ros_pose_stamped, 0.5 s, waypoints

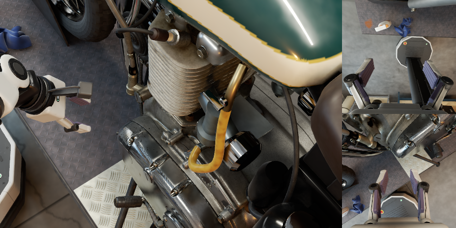R 384 -462 923, 52 -11 -85, -53 -82 -21, 46. L 427 247 1086, 0 0 -100, 0 -100 0, 96. Camera 212 -889 1719, 35 35 -87, 80 -60 8
right_pose: {position: {x: 0.3843, y: -0.4620, z: 0.9227}, orientation: {x: -0.914, y: 0.298, z: -0.275, w: 0.027}}
right_gripper: {position: 0.0460}
left_pose: {position: {x: 0.4271, y: 0.2470, z: 1.0865}, orientation: {x: -1.000, y: 0.000, z: 0.000, w: 0.001}}
left_gripper: {position: 0.0960}

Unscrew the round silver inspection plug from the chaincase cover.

right_pose: {position: {x: 0.3830, y: -0.4967, z: 0.9064}, orientation: {x: -0.779, y: 0.448, z: -0.413, w: 0.146}}
right_gripper: {position: 0.0454}
left_pose: {position: {x: 0.4270, y: 0.2472, z: 1.0870}, orientation: {x: -1.000, y: 0.000, z: 0.000, w: 0.000}}
